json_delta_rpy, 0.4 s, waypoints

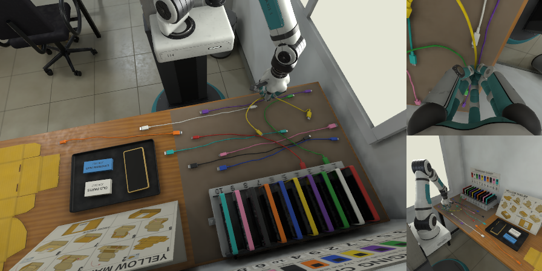R 389 308 870, 0 0 -100, -78 62 0, 4, tips 0 -9 148, 10 -1 149, 3 7 150, -7 11 148, -8 -1 151. Base. Camera 808 -36 1599, -38 6 -92, 20 98 -2

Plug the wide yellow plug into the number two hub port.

{"arm": {"position": {"x": 0.1, "y": 0.0, "z": 0.2}, "grip": 0.00, "thumb": {"thumb_x": 0.0, "thumb_y": 11.9, "thumb_z": -6.7}, "index": {"index_x": -18.1, "index_y": 3.2, "index_z": -10.2}, "middle": {"middle_x": -9.4, "middle_y": -15.8, "middle_z": -10.5}, "ring": {"ring_x": 9.0, "ring_y": -14.7, "ring_z": -9.9}, "little": {"little_x": 18.9, "little_y": 4.5, "little_z": -10.4}}, "base": {"forward": -0.1, "left": 0.1, "turn_left": 0.0}}
